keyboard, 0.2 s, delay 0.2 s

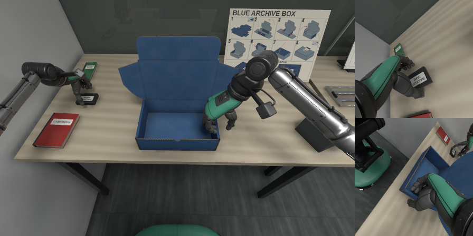R 136 424 293, 29 96 1, -96 29 0, 27, tips 15 26 125, 21 68 125, 4 68 125, -12 68 122, -27 70 109. L -393 494 518, 0 100 1, 2 0 -100, 82, tips 15 2 125, 21 -95 125, 4 -95 125, -12 -96 121, -28 -96 106. Base. Head 0 45. Camera 1293, 0 79 62, 100 0 0

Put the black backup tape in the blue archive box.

R> x1 L> f12 s1 x1
